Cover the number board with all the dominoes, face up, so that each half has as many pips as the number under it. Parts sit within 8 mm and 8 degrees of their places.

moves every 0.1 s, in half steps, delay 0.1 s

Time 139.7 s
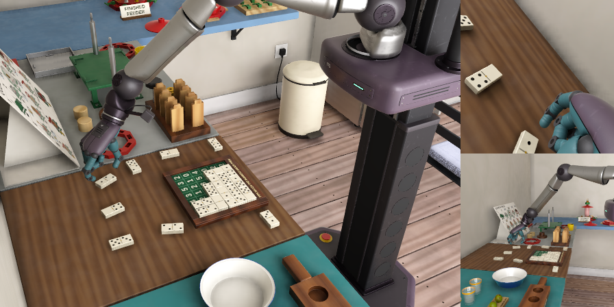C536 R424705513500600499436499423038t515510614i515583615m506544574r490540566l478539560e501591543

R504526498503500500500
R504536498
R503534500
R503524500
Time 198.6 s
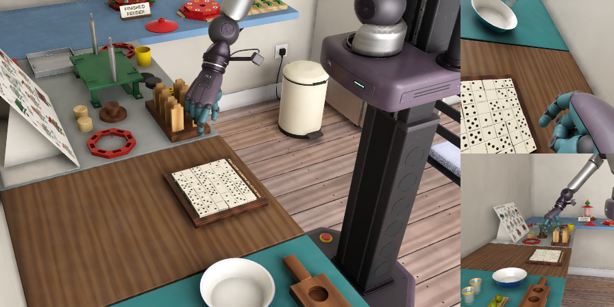C536 R490675525498600503463502407041t515509618i515585618m507544574r490540566l479539559e535559599

hold
hold
hold
hold
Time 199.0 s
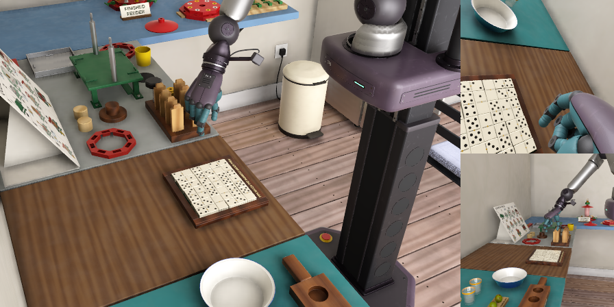C536 R490675525498600503463502407041t515509618i515585618m507544574r490540566l479539559e535559599

done
